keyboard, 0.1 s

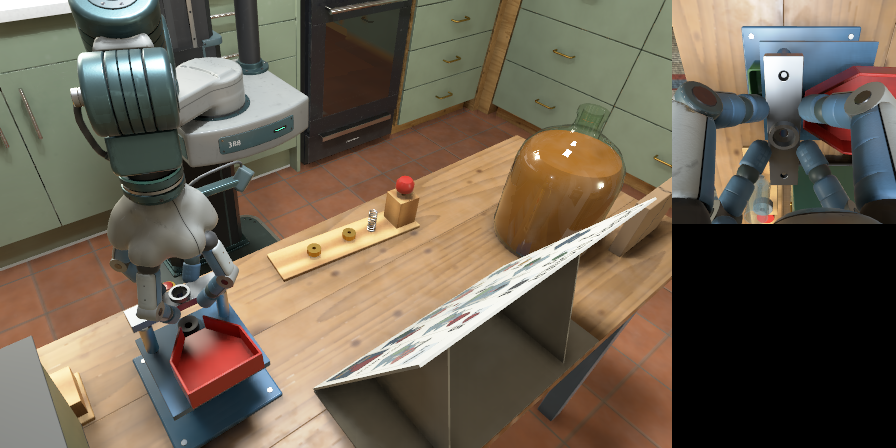R -167 451 374, -1 100 -1, -14 -1 -99, 40, tips 0 -30 156, 29 0 156, 0 30 156, -30 0 156. Base. Camera 1354, 3 66 75, 100 -5 0

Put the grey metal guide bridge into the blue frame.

> f3 x15
